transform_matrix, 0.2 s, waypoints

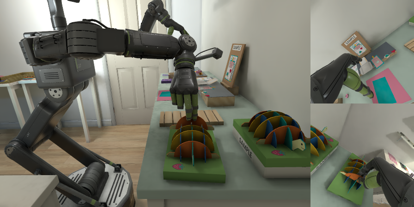R 585 -395 100, 3 -8 -100, -10 -99 7, 0, tips 15 39 124, 23 51 125, 7 51 125, -10 43 56, -22 42 51. L 575 134 286, 0 0 -100, -100 0 0, 96, tips 15 12 123, 21 -106 124, 4 -106 125, -13 -107 122, -28 -104 102. Camera 525 -885 312, -8 94 -33, 100 7 -7
right matrix: 0.994 -0.101 0.026 0.585 -0.099 -0.992 -0.076 -0.395 0.034 0.073 -0.997 0.100; gripper: 0.000; thumb: 0.015 0.039 0.124; index: 0.023 0.051 0.125; middle: 0.007 0.051 0.125; ring: -0.010 0.043 0.056; little: -0.022 0.042 0.051
left matrix: 0.000 -1.000 -0.002 0.575 -1.000 0.000 0.001 0.134 -0.001 0.002 -1.000 0.286; gripper: 0.096; thumb: 0.015 0.012 0.123; index: 0.021 -0.106 0.124; middle: 0.004 -0.106 0.125; ring: -0.013 -0.107 0.122; little: -0.028 -0.104 0.102

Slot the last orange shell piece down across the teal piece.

right matrix: 0.995 -0.101 0.026 0.585 -0.099 -0.992 -0.076 -0.395 0.034 0.073 -0.997 0.087; thumb: 0.017 0.053 0.118; index: 0.021 0.043 0.122; middle: 0.006 0.045 0.122; ring: -0.010 0.043 0.055; little: -0.021 0.042 0.051
left matrix: 0.000 -1.000 -0.002 0.575 -1.000 0.000 0.002 0.134 -0.002 0.002 -1.000 0.286
